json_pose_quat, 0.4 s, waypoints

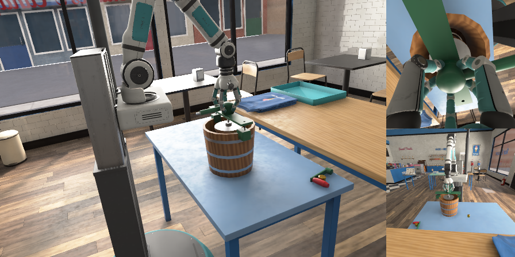R 430 34 1020, -2 0 -100, -45 89 1, 47, tips 0 -33 145, 31 -10 146, 19 25 145, -18 25 145, -30 -10 145. Base. Camera 38 -1109 1412, 18 91 -37, 97 -23 -10
{"arm": {"position": [0.430, 0.034, 1.020], "rotation": [0.008, 0.231, -0.973, -0.001], "gripper": 0.047, "thumb": [0.000, -0.033, 0.145], "index": [0.031, -0.010, 0.146], "middle": [0.019, 0.025, 0.145], "ring": [-0.018, 0.025, 0.145], "little": [-0.030, -0.010, 0.145]}, "base": [0.000, 0.000, 0.000]}

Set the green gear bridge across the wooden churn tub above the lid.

{"arm": {"position": [0.429, 0.035, 1.007], "rotation": [0.008, 0.229, -0.973, -0.001], "gripper": 0.033, "thumb": [0.000, -0.003, 0.128], "index": [-0.010, 0.001, 0.117], "middle": [-0.004, -0.008, 0.118], "ring": [0.005, -0.006, 0.119], "little": [0.009, -0.001, 0.120]}}
